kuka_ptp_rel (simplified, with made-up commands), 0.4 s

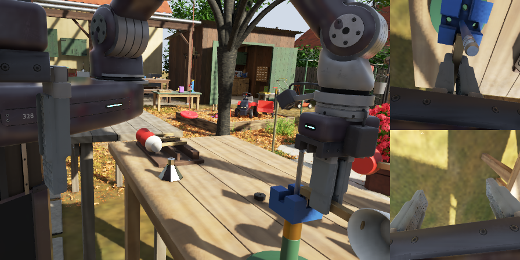R joints 13 3 21 128 0 28 10, 317 -249 262, 0 0 -100, 39 92 0, 94. L joints -13 47 14 77 0 44 -26, 526 81 175, -2 1 -100, 64 77 -1, 11. Torso joints 845. Base. Camera 536 -349 349, -45 87 -21, 89 46 5

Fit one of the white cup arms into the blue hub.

L: PTP_REL {A1 -0.08, A2 1.03, A3 0.40, A4 -0.43, A5 0.00, A6 -0.99, A7 0.08}
L: GRIP(0.0)
